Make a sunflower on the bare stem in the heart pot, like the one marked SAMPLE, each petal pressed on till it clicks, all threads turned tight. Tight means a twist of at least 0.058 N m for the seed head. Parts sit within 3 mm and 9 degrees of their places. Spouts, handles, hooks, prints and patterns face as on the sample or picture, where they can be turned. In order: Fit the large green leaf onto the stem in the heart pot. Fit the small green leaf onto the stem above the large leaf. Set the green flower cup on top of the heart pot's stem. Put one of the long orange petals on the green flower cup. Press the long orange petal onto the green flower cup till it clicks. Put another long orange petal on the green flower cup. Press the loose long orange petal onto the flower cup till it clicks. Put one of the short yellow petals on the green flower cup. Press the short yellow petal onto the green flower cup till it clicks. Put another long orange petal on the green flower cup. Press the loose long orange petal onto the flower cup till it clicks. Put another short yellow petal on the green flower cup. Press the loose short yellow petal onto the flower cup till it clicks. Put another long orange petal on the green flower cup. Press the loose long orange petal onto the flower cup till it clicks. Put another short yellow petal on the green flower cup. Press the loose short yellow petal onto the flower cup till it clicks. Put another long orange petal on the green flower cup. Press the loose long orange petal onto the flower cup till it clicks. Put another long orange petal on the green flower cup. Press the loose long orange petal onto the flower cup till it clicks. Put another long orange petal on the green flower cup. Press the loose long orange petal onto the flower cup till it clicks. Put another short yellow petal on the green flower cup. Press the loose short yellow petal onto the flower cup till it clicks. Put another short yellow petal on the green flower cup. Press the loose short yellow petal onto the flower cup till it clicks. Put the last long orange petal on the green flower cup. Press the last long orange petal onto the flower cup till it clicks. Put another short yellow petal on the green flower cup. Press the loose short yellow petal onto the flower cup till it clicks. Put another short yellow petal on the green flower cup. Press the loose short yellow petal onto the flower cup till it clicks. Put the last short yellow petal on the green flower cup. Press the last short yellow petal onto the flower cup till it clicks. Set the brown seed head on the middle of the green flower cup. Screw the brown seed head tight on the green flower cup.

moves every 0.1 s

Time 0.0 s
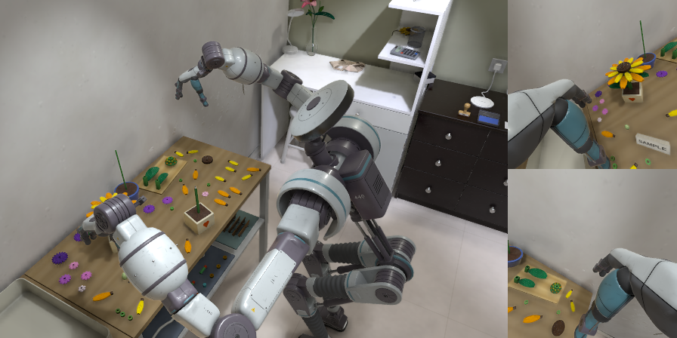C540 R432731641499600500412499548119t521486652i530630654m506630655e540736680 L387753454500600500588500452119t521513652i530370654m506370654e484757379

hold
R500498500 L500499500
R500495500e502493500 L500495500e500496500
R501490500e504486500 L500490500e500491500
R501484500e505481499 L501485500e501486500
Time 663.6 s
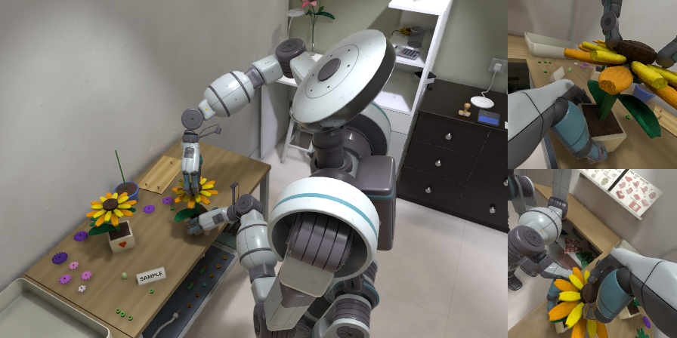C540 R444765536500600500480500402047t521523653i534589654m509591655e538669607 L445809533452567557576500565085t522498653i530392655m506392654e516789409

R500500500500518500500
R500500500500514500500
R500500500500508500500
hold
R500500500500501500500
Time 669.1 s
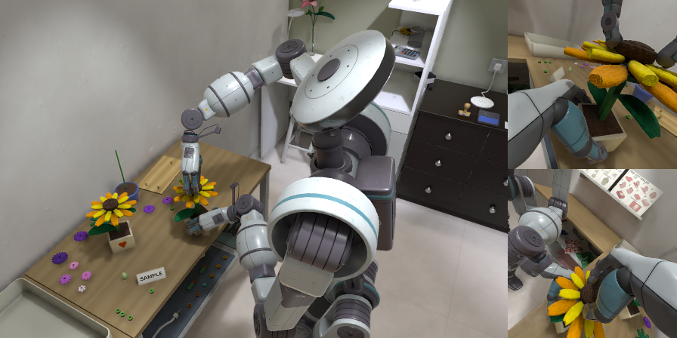C540 R444765536500600500479500402047t521522653i534588654m509590655e538670607 L445809533452567557576500565085t522498653i530392655m506392654e516789409

R500500500500521500500
R500500499500514500500
hold
Rt504507500i499499500
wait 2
Rt502503500i500499500m500498500
Rt499500500m500499500
Rt499499500i501500500m500501500
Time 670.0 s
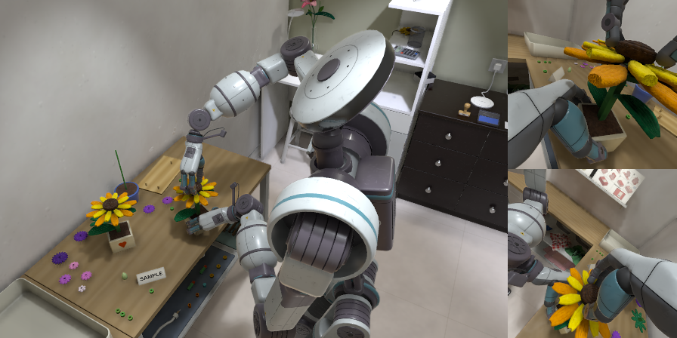C540 R444764536500600500463500407048t519521653i534588655m510591655e542668608 L445809533452567557577500564085t522498653i530392655m506392654e516789409

Ri500501500
R499501501t500499500m500501500
Rt500499500i500502500m500501500
Rt500495500i500506500m500505500
Rt501491499i500512499m500511499
R500500500t502493500i500510500m500508500
Rt502498500m499504500
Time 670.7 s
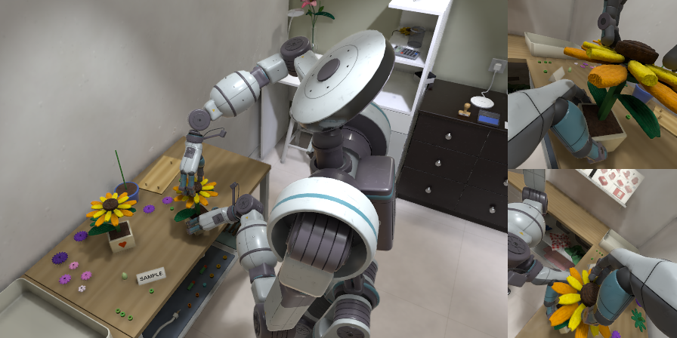C540 R443765536500600500463500407066t520513653i534600654m510601655e542668608 L445809533452567557576500565085t522498653i530392655m506392654e516789409

Rt501502500
hold
Ri499499500
R500500501
R500500501500497500500
R500500501500491500500
R499501501500483500500
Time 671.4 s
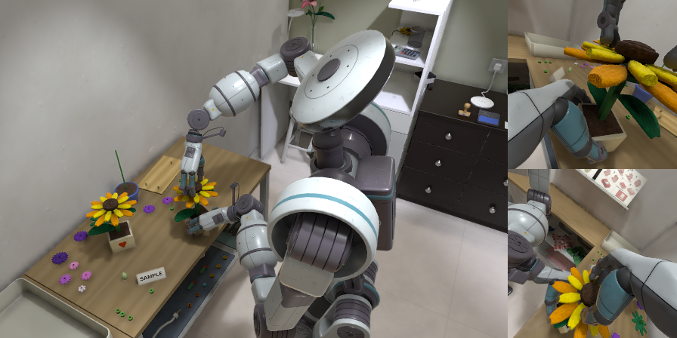C540 R444764537500600500468500405065t521515653i533601655m509601655e542668608 L445809533452567557576500565085t522498653i530392655m506392654e516789409

R499501501499476500500
R499500501500469500500
R500500500500464500500e466501489
R499500500500464499500
R499500501500466499500
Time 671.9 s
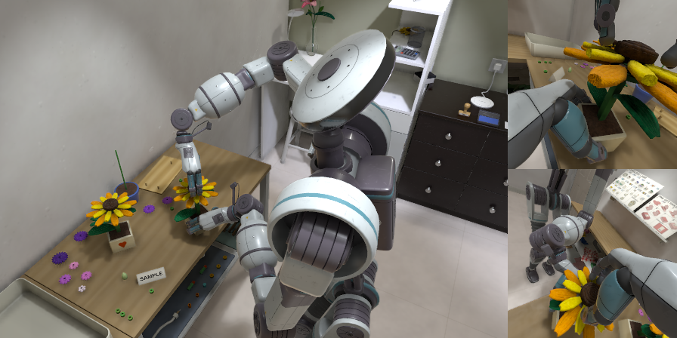C540 R444764537499600499524500403065t521515653i533600655m509601655e528670604 L445809533452567557576500565085t522498653i530392655m506392654e516789409

R500501501501472499500
R500500501501479500500
R500500500501487500500
R499500500500494499500
hold
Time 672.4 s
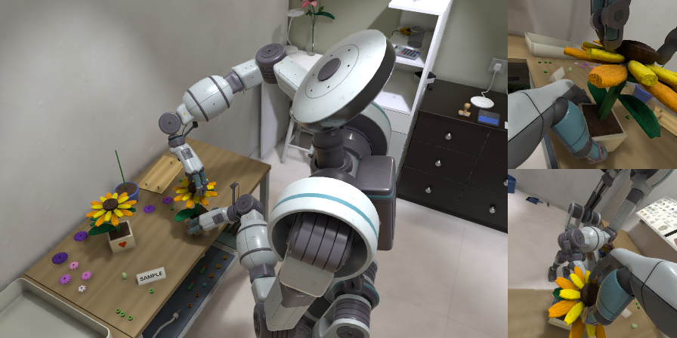C540 R444764537500600500555500416065t521515653i533600655m509601655e519671600 L445809533452567557576500565085t522498653i530392655m506392654e516789409

hold
R500501500501500500500
hold
R500500500
Rt501504500i500497500m500496499
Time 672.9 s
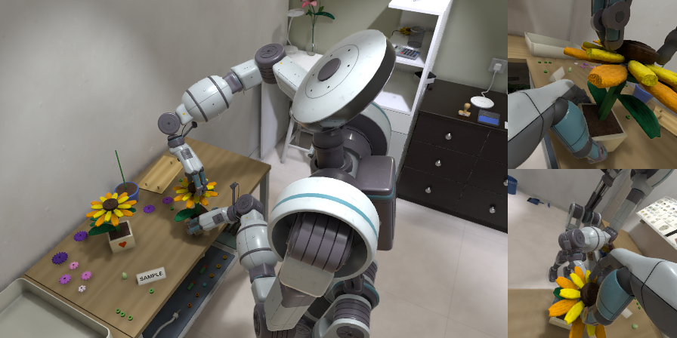C540 R444765537500600500555500416065t521515653i533600655m509601655e518671600 L445809533452567557576500565085t522498653i530392655m506392654e516789409

Rt501505500i500495500m500494499
R500500500t500505500
Rt500504500i500495500m500496500
Rt500504500i500495500m500496500
Ri500495500m500496500
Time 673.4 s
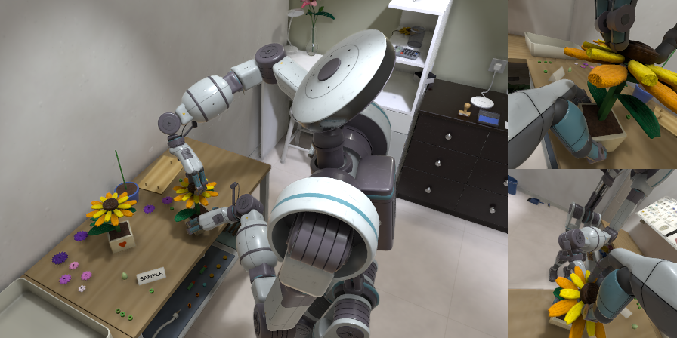C540 R444764537500600500555500416051t521522653i533593655m509594654e519671600 L445809533452567557576500565085t522498653i530392655m506392654e516789409

Rt500504500i500495500m501500500
Rt500499500i500495500
Rt500501500i500499500m500499500
Rt500504500i500499500m500497500
Rt500507499i500497499m500496499
hold
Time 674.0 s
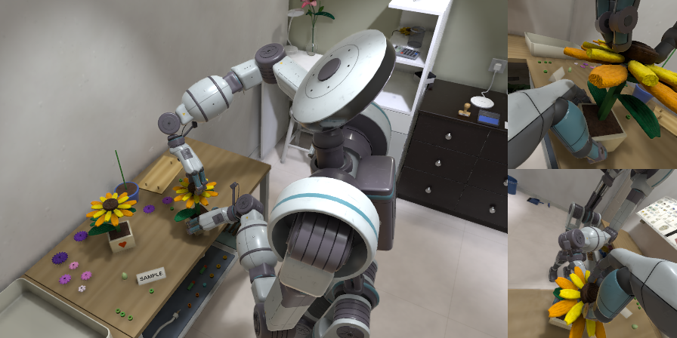C540 R444764537500600500555500416048t521523653i534590655m509593654e519671600 L445809533452567557576500565085t522498653i530392655m506392654e516789409

R500500500500503500500t500507499i500495499m500495499
R500500500500509500500
R500500500500517500500
R500500500500525500500t502507500i499497500e522497510
R500500499500531500500
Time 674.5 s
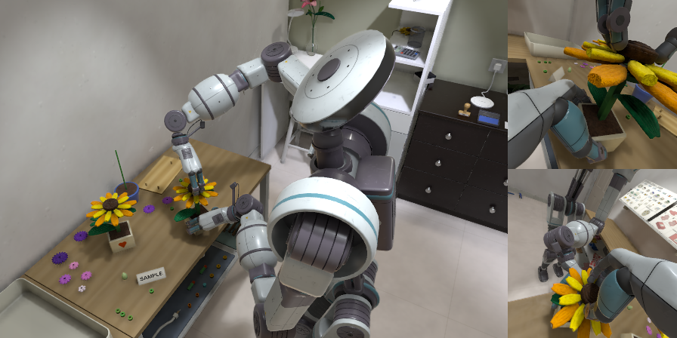C540 R444765537500600501529501404046t518524653i534589655m510592654e524671602 L445809533452567557577500564085t522498653i530392655m506392654e516789409

R500500499500536501500
R500500500499537501500t506507499
R501501500499535501500
R500500500499529501500 L500501500500499500500
R499500499499522501500e518493504
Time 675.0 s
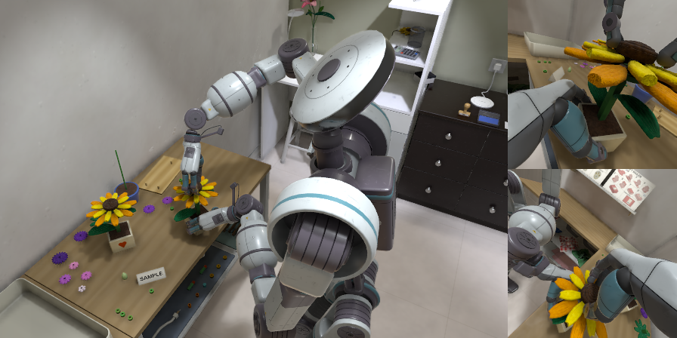C540 R444764537500600500471500404046t519524653i534588655m510592654e540669608 L445809533452567557577500564085t521498653i530392655m506392654e516789409

R498500499500514501500
R499500500500507500500t506507499
hold
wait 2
Rt502503500i500498500m500499500
Rt499500500i500499500m500499500
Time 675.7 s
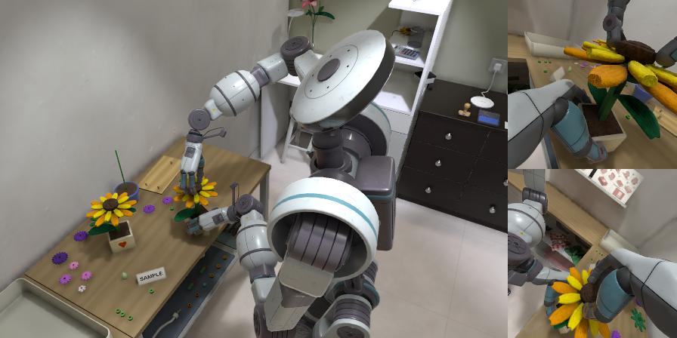C540 R443764536500600500463500407047t522523653i534589655m510591654e542667608 L445809533452567557576500564085t521498653i530392655m506392654e516789409

Rt499499500i500501500m500501500
Rt500499500
Rt500499500i500501500m500501500
Rt500499500i500501500m500502500
Rt500495500i500506500m500505500
Rt500491500i499513499m500509500
Rt500490500i500513499m500510500
Rt500494500i500508500
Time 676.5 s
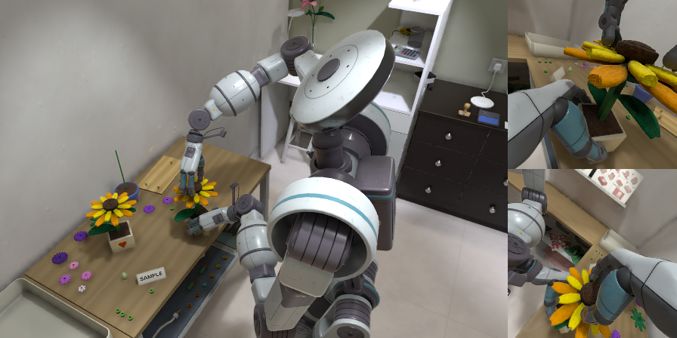C540 R443764537500600500462500407067t521514653i533602654m510601654e543667608 L445809533452567557576500565085t521498653i530392655m506392654e516789409

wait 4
Rm499500500
hold
hold
hold
R500504500
R500506500
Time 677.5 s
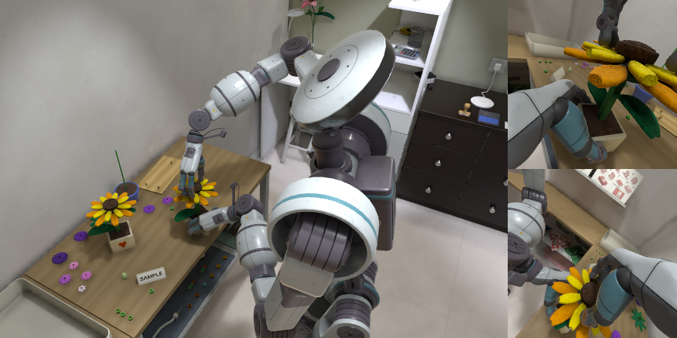C540 R443765536500600500462500407073t521511653i534605655m509604654e542668608 L445809533452567557576500565085t521498653i530392655m506392654e516789409

hold
R500504501
hold
Rt501501501
R500502500500499500500i500499500m501500501
R500502500500496500500
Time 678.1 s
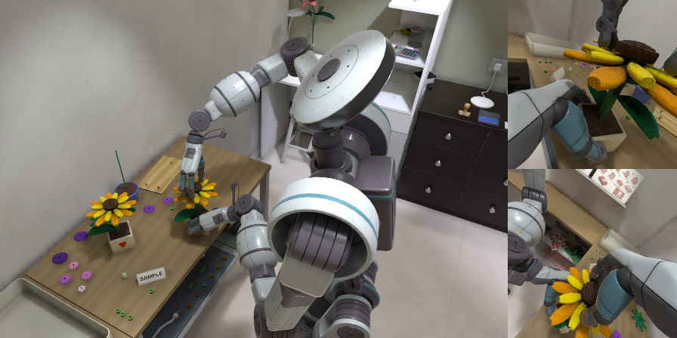C540 R443765536500600500463500407072t522511654i534605655m509604654e542668608 L446809533452567557576500565085t522498653i530392655m506392654e516789409

R500502500500494500500 Li498509500m501506499
R500503501500493500500m500501500
R500503501500492500500
Rt499501499
R500503500
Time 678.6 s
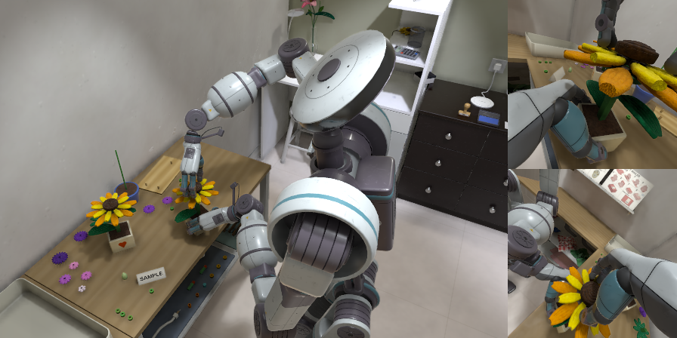C540 R443765537499600500474500404072t522512654i534604655m509604654e540669608 L446809533452567557576500565085t522498653i529392655m506392654e516789409

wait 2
Ri500500499
hold
Rt500503500i500499500m500499500
R500501500t500502500
R500499500t500506500i500497500m500498500
R500498501t500508500i500496500m500496500
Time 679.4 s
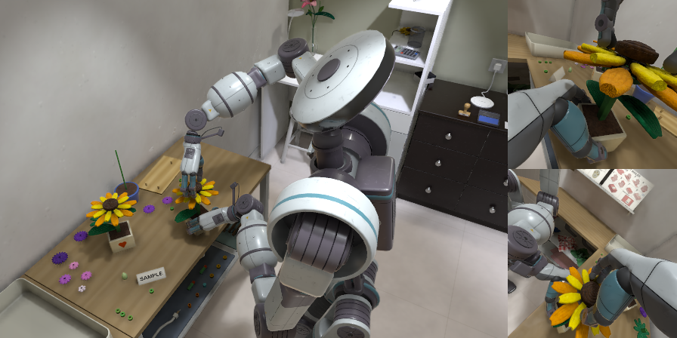C540 R443765536500600500474500404069t521514653i534603654m509604654e540669608 L446809533452567557576500565085t522498653i529392655m506392654e516789409

R500497501t500508500i500496500
R500498500t500499500i500499500m500498500
Ri500501500
hold
hold
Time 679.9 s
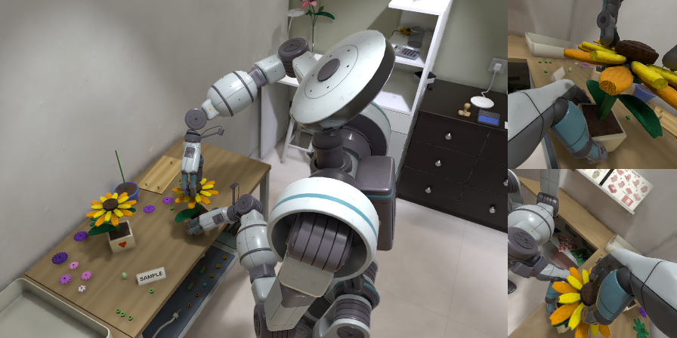C540 R443764537500600500474500404064t521516653i534600654m509601654e540669608 L445809533452567557576500565085t522498653i529392655m506392654e516789409

Rt500502500i500498500m500498500
Rt500505500i500495500m500495500
hold
Rt500505500i500495500m500495500
Ri500495500m500495500
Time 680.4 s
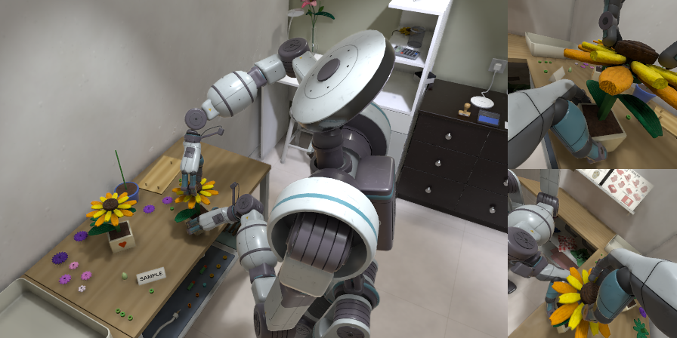C540 R443764537500600500474500404053t521521653i534595654m509595654e540669608 L445809533452567557576500565085t522498653i529392655m506392654e516789409

Rt500503500i500495500m500495500
Rt500498500i500495500m500495500
Rt500500501i500501500m500499500
Rt500504500i500499500m500499500
Rt501509499i500498500m500498499 Li500509500m500506500
Rt501508499
R500500500500503500500t500508499i499496499m500495499
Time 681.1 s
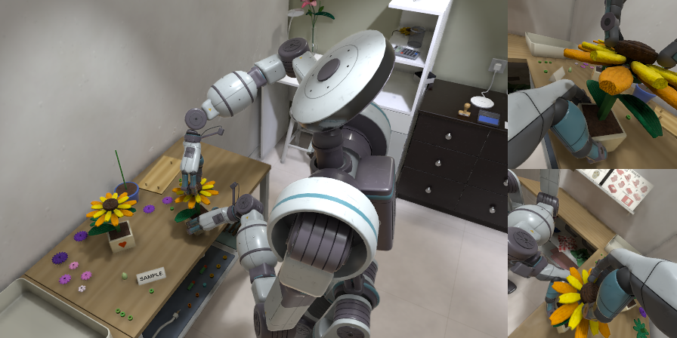C540 R443764537500600500474500404049t521523653i534592655m509593655e540669608 L445809533452567557576500565085t522498653i530392655m506392654e516789409

R500500500500507500500
R500500500500512500500
R499500500500514500500t502507499i500497500
R499500500500513500500
R499500500500510500500
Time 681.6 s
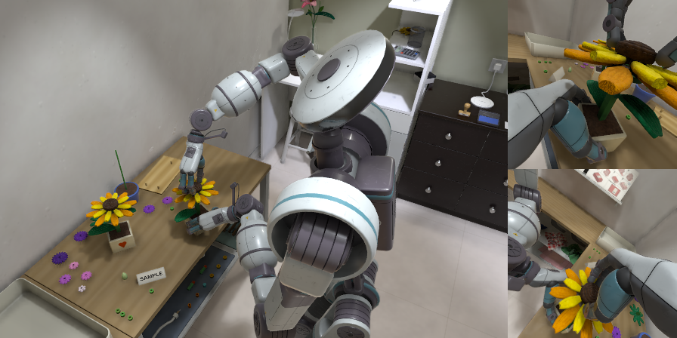C540 R443764537500600500456500410047t520524653i534590654m510592655e544667608 L445809533452567557576500565085t521498653i530392655m506392655e516789409

hold
R500500500500502500500
hold
Rt504506500
Rt503505500m499497499
Rt501502500i500499500m500499500
Rt499500500i500501500m500501500
Rt500499500
Rt500499500i500501500m500501500
Rt500499500i500502500m500501500
Rt500497500i500503500m500503500
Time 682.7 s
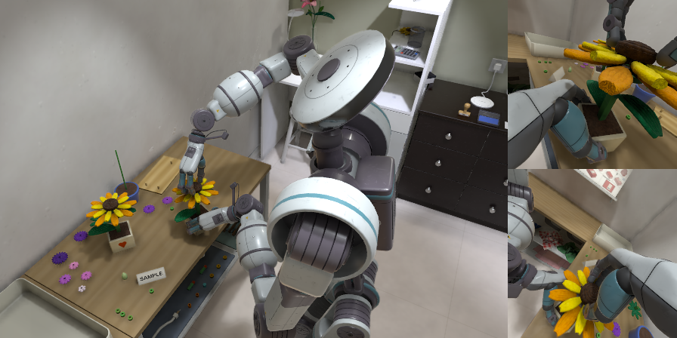C540 R443764536500600500452500413050t519522653i534591655m510593655e545667609 L445809533452567557576500565085t521498653i530392655m506392655e516789409

Rt501493500i500508500m500507500
Rt502490500i500511500m500509500
Ri500510500m500508500
Rt501496500
Rm499502500
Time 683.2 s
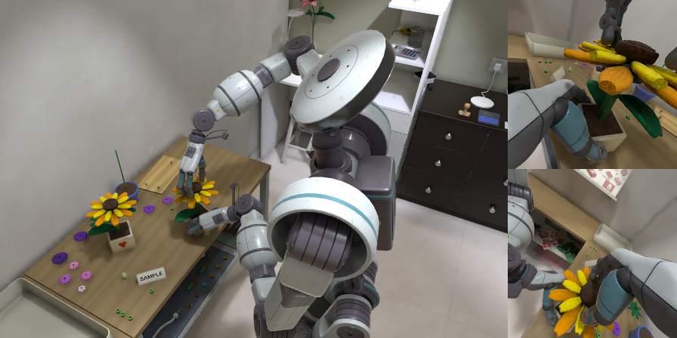C540 R443764536500600500451500413071t521512653i534604655m510604655e545667609 L445809533452567557576500565085t521498653i530392655m506392655e516789409

hold
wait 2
R500497500
R500492500 Lt501487501i500509500m499506499
R500483500
R500475500
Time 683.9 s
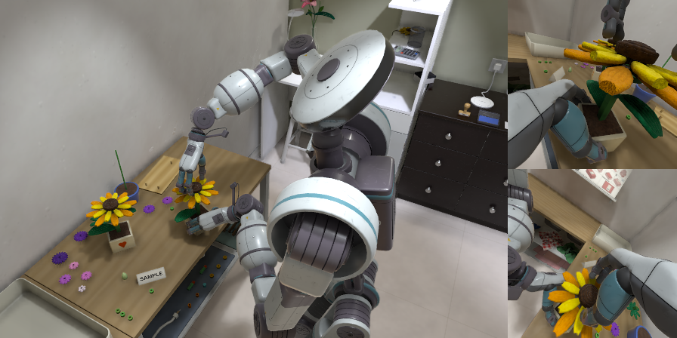C540 R443761536500600500451500413072t521512653i534604655m509604655e546666609 L445809533452567557576500565085t522498653i530392655m506392654e516789409

R499468500e506487500
R499467500e506486500
R499468500
R500472500
R500479500
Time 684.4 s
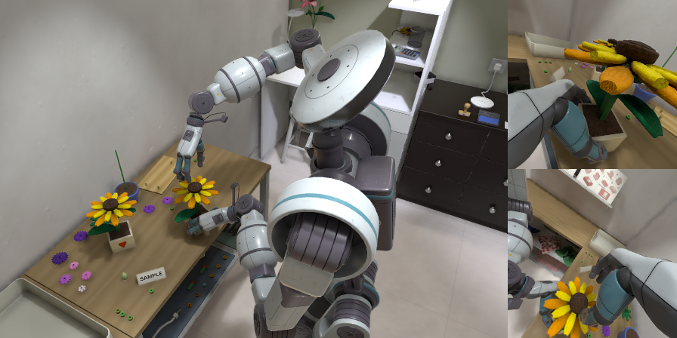C540 R443744536500600500451500413072t521512653i534604655m509604655e550660609 L445809533452567557576500565085t522498653i530392655m505392654e516789409

R500488501
R500495501
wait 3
L500500500
L500499500
hold
hold
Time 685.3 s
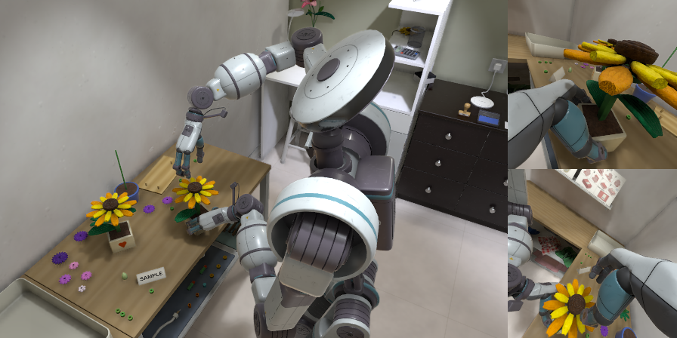C540 R443741537500600500451500413072t521512653i534604655m509604655e551659609 L445809533452567556576500565085t522498653i530392655m505392654e516789409

L499501501t500493501i500505500m500503500
Lt501500500i501500500m501500500
Li500499500m500499500
Lt500501500i500499500
Li500499500m500499500
Lt500501500i500499500m500499500
Lt500504500i500495500m500494500
